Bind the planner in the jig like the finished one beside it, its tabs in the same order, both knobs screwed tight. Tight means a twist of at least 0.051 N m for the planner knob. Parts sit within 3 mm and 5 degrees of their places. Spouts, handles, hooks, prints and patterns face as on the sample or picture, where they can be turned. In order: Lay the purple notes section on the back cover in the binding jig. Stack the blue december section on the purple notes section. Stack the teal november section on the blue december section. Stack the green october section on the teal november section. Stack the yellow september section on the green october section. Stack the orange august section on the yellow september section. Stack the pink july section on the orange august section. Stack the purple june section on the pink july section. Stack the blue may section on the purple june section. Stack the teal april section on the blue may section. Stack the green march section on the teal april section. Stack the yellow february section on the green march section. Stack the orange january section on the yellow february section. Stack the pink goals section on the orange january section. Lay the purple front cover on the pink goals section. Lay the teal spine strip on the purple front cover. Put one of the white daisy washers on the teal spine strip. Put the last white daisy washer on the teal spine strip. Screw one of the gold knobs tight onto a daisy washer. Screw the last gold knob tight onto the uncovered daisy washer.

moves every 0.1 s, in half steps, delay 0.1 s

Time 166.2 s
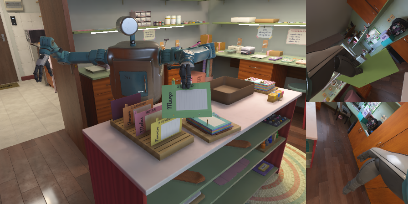C523 R336589565500600500483500401096t515488623i521606624m504606625e334576652 L537574458490572431510569571000t515462625i521451625m504447624e584560571

L543508513481534506500
L540506518483534507500
L538504526486534506500
L537502534485536508500
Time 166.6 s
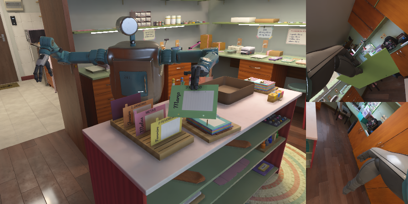C523 R336589565500600500483500401096t515488623i521606624m504606625e334576652 L546576461470562427524579557000t515462625i521451625m504447624e590566578

L537504541485536508500
L538506548487536509500
L536508557489536508500
L538514566491536509500
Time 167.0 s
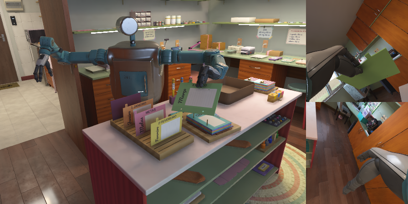C523 R336589565500600500483500401096t515488623i521606624m504606625e334576652 L553576471448552432532585541000t515462625i521451625m504447624e593569583

L541524574493536510500
L543534578493534510500
L545544579494528508500
L545554579497524505500
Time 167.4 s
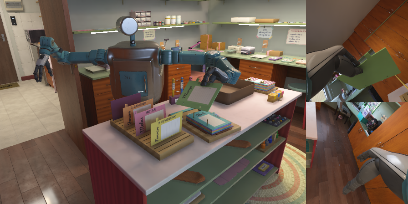C523 R336589565500600500483500401096t515488623i521606624m504606625e334576652 L562582488430544444535590527000t515462625i521450625m504447624e596573588

L546564577498518504500
L544570572498512504500
L545574566499508502500
L543576557
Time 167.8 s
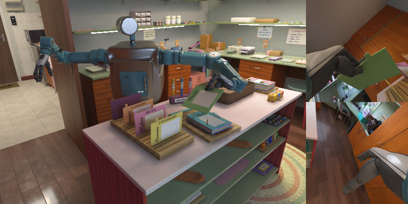C523 R336589566500600500483500401096t515488623i521606624m504606625e334576652 L573598506423541452535591521000t515462625i521450625m504447624e598577592

L539572547504502497500
L533566537504500496500
L527556527505498491500
L522546518506500488500
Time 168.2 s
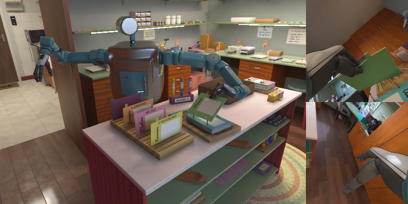C523 R336589565500600500483500401096t515488623i521606624m504606625e334576652 L580611514423544453537590523000t515462625i521450625m504447624e598580593

L519540512508500488500
L515536510508500488500
L512526506505500491500
L509516505503500495500
